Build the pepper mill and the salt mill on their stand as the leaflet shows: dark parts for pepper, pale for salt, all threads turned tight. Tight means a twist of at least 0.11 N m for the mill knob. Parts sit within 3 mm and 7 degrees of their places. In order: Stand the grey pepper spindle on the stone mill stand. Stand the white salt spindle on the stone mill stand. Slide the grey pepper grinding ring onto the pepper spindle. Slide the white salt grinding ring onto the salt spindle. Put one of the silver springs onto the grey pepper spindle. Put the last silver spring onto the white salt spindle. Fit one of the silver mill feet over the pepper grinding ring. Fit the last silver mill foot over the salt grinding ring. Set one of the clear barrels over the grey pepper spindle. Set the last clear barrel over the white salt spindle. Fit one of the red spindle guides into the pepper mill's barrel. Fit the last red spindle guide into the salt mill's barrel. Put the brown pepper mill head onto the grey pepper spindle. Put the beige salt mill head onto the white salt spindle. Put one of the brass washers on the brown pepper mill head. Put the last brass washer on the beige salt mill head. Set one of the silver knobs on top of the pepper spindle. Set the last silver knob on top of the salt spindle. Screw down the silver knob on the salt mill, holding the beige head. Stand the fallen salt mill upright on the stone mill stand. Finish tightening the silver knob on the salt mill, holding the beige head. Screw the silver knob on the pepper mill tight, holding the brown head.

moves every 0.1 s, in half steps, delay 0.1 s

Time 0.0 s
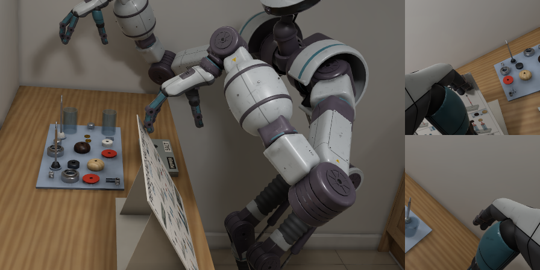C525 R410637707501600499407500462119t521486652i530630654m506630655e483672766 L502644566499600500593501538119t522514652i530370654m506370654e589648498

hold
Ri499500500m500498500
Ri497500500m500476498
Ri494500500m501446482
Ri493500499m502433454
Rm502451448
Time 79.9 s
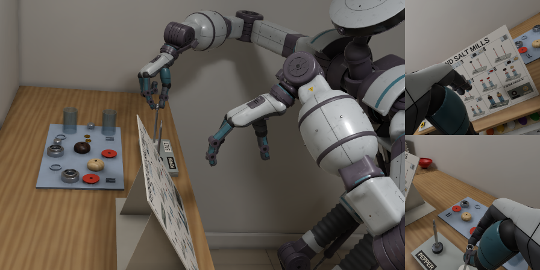C525 R483664644519593468414500449002t522541653i524573655m509555583e562618770 L544644530499600500595501532119t522514652i530370654m506370654e626648457

R499556502e500506500
R500566500
R498572499
R500574500
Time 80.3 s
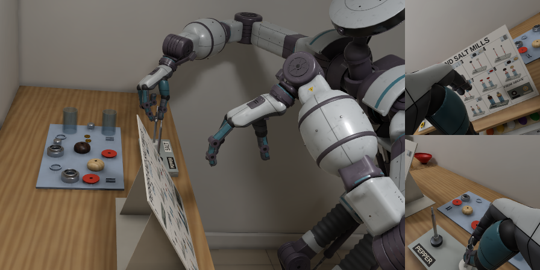C525 R484675644520593468414500449002t522541653i524573655m509555583e561620770 L544644530499600500595501532119t522514652i530370654m506370654e626648457

R499570502
R500556500
R500542500
R501528498
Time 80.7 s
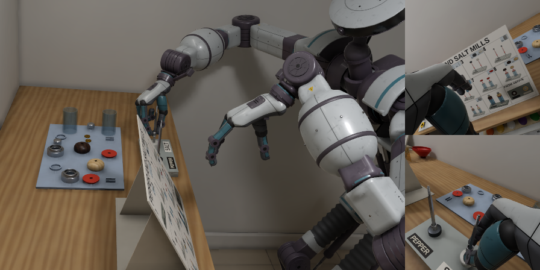C525 R483690644520593468414501449002t522541653i524573655m509555583e560623769 L544644530499600500595501532119t522514652i530370654m506370654e626648457

R500518500
R500514500
R500510500
R500506500
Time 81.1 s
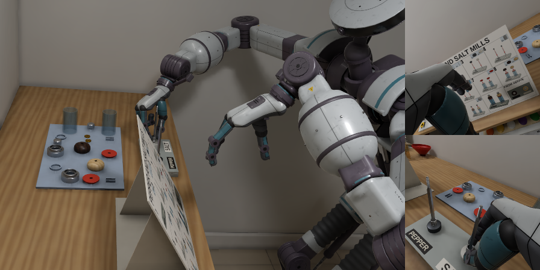C525 R484694644519593468414500449002t522541653i524573655m509555583e560624769 L544644530499600500595501532119t522514652i530370654m506370654e626648457

R500504500
hold
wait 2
Rt500502500i500498500
Rt500501500i500499500
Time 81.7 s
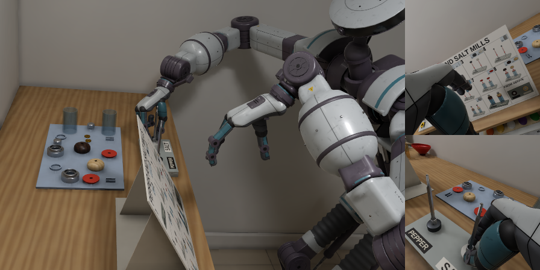C525 R484694644519593468414500449002t522541653i524573655m509555583e560624769 L544644530499600500595501532119t522514652i530370654m506370654e626648457

Rt500499500i500501500
hold
Rt500499500i500501500
Rt500499500i500502500
Rt500495500i499505500
Rt500492500i499509500m500500503
Rt500490500i499511500
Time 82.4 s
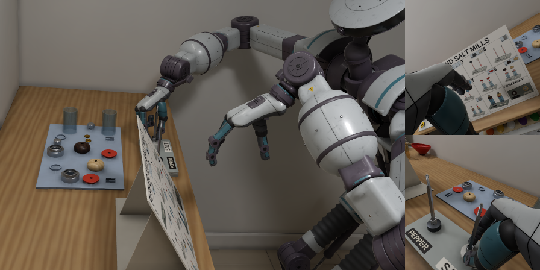C525 R484694644519593468414500449007t522538654i524576655m509555583e560624769 L544644530499600500595501532119t522514652i530370654m506370654e626648457

Rt500489500i499512500
Rt499489500i498512500m500500503
Rt500488500i499512500m499500507
Rt500490500i499510500
